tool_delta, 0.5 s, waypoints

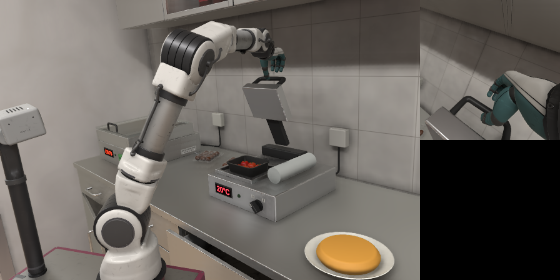R 217 114 1356, 11 86 51, 55 -47 69, 39, tips 15 20 124, 21 74 125, 4 74 125, -13 75 122. Camera 551, -2 25 97, 100 9 0

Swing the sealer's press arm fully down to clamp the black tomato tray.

R500497531502504493484t500507500i500493500m500489500r500490500
